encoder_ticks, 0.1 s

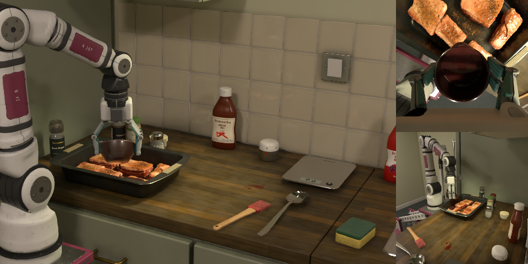R joints 7 -11 -9 130 0 60 129, 602 -81 123, 3 2 -100, 57 -82 0, 98. Torso joints 323. Camera -805 -1067 754, 84 44 -32, 47 -88 1
2128,1925,1946,3522,2048,2727,3518,98,323

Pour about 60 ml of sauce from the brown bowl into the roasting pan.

2114,1919,1975,3527,2051,2730,3558,84,323
